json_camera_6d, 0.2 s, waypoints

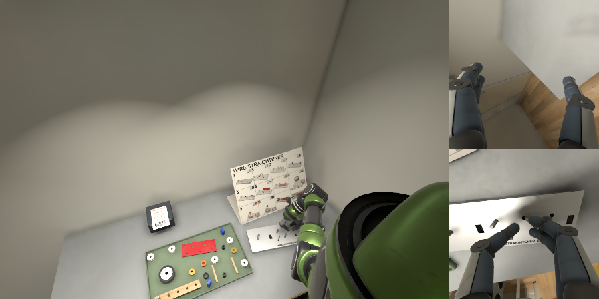R 308 366 996, 4 76 64, 98 -15 12, 14, tips 0 -16 146, 12 16 147, -12 15 147. L -427 511 535, -48 16 86, 44 90 7, 126, tips 0 75 145, 12 -74 147, -12 -74 147. Base. Camera 1771, 0 -77 -63
{"right": {"position": [0.308, 0.366, 0.996], "rotation": [-0.183, -0.629, 0.756, 0.982, -0.145, 0.117], "gripper": 0.014, "thumb": [0.000, -0.016, 0.146], "index": [0.012, 0.016, 0.147], "middle": [-0.012, 0.015, 0.147]}, "left": {"position": [-0.427, 0.511, 0.535], "rotation": [0.761, -0.413, 0.501, 0.437, 0.896, 0.075], "gripper": 0.126, "thumb": [0.000, 0.075, 0.145], "index": [0.012, -0.074, 0.147], "middle": [-0.012, -0.074, 0.147]}, "base": [0.000, 0.000, 0.000]}

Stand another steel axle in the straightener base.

{"right": {"position": [0.277, 0.356, 0.966], "rotation": [-0.213, -0.624, 0.752, 0.976, -0.164, 0.141], "gripper": 0.015, "thumb": [0.000, -0.016, 0.146], "index": [0.012, 0.016, 0.147], "middle": [-0.012, 0.016, 0.147]}, "left": {"position": [-0.427, 0.511, 0.535], "rotation": [0.761, -0.414, 0.500, 0.437, 0.896, 0.076], "gripper": 0.126, "thumb": [0.000, 0.075, 0.145], "index": [0.012, -0.074, 0.147], "middle": [-0.012, -0.074, 0.147]}, "base": [0.000, 0.000, 0.000]}
